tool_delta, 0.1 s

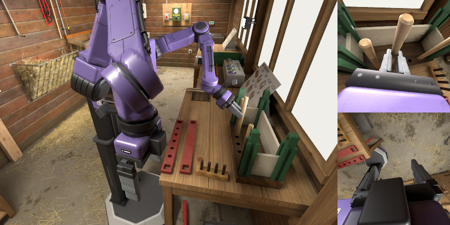R -56 311 254, 0 100 0, -34 0 -94, 94. L 334 460 717, 69 58 -43, -53 0 -85, 17. Base. Camera 638, -1 53 85, 100 2 0

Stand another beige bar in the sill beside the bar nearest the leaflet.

R500500500 L496500503500501500483 B500500500
